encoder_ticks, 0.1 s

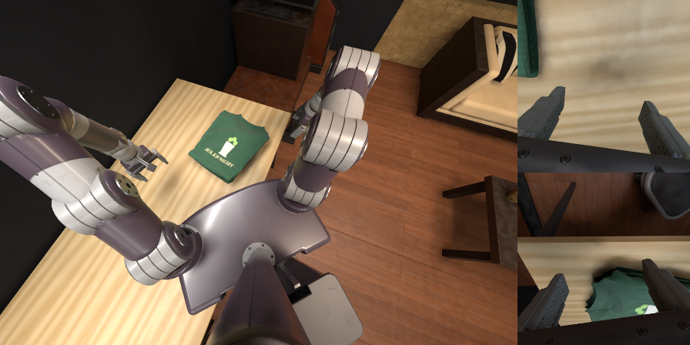R joints 45 12 63 73 32 40 -127, 367 -389 152, 21 28 -94, -82 57 -1, 94. L joints 11 45 -12 126 1 21 12, 415 255 172, 1 0 -100, -40 91 0, 94. Torso joints 786. Base. Camera -7 -24 836, 32 -15 -94, -42 -91 0
2565,2183,2767,2874,2416,2508,601,94,2171,2557,1917,3478,2055,2282,2190,94,786,0,0,2048

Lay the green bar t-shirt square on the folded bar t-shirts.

2550,2124,2746,2928,2350,2501,685,94,2171,2557,1917,3478,2055,2281,2189,94,786,0,0,2048
